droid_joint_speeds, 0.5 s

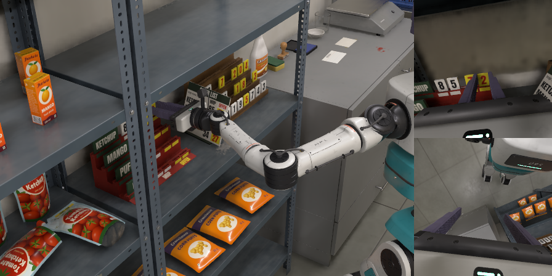R joints 161 29 -118 85 -32 109 -129, 334 -165 346, 0 0 -100, 0 100 0, 128. L joints 125 103 -127 96 0 -29 -96, 525 732 154, 83 54 -9, 55 -84 0, 31. Torso joints 332. Base. Camera -1036 1142 1040, 79 -30 -53, -37 -93 -3

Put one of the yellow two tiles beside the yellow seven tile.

[0.00, 0.00, 0.00, 0.00, 0.00, 0.00, 0.00, 0.00, 0.00, 0.00, -0.01, 0.00, -0.01, 0.00, 0.01, 0.64, 0.000, 0.000, 0.000, 0.000]
